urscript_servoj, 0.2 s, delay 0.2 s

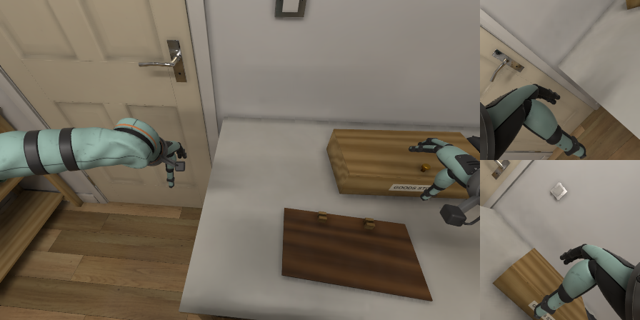R joints 9 81 -1 136 50 -65 78, 479 -326 215, 44 1 -90, 90 3 44, 81, tips 12 -11 103, 17 89 104, 3 89 106. L joints 76 70 -75 116 69 -75 96, 527 211 123, 0 0 -100, -100 2 0, 81, tips 12 11 103, 18 -89 104, 3 -90 105. Torso joints 222. Base. Head 5 38. Camera 157 7 566, 68 7 -73, 9 -100 -1
servoj([0.1637, 1.4078, -0.0158, 2.3656, 0.8647, -1.1421, 1.3612]) # right
rq_move(0) # right
set_thumb([0.012, -0.011, 0.103]) # right
set_index([0.017, 0.089, 0.104]) # right
set_middle([0.003, 0.089, 0.106]) # right
servoj([1.3304, 1.2250, -1.3082, 2.0329, 1.2125, -1.3169, 1.6711]) # left
rq_move(0) # left
set_thumb([0.012, 0.011, 0.103]) # left
set_index([0.018, -0.089, 0.104]) # left
set_middle([0.003, -0.090, 0.105]) # left
set_torso([0.222])
set_base([0.000, 0.000, 0.0000])
set_head([0.0876, 0.6641])

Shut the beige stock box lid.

servoj([0.1686, 1.4411, 0.0011, 2.3762, 0.9190, -1.1591, 1.3729]) # right
set_thumb([0.012, -0.010, 0.103]) # right
set_index([0.017, 0.089, 0.105]) # right
set_middle([0.003, 0.089, 0.105]) # right
set_thumb([0.012, 0.010, 0.104]) # left
set_index([0.018, -0.090, 0.104]) # left
